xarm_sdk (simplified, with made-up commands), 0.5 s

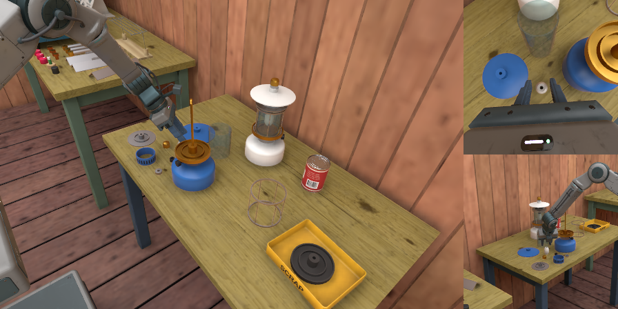R 679 129 68, 42 -34 -84, -60 -80 1, 37. Base. Camera 257 -586 661, 52 58 -63, 77 -64 5
arm.set_servo_cartesian([679.3, 129.4, 68.0, 179.0, -32.6, -36.7])
arm.set_gripper_position(285)
base.move(0.0, 0.0, 0.0)

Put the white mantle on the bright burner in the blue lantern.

arm.set_servo_cartesian([679.5, 129.5, 33.1, 179.0, -32.6, -36.7])
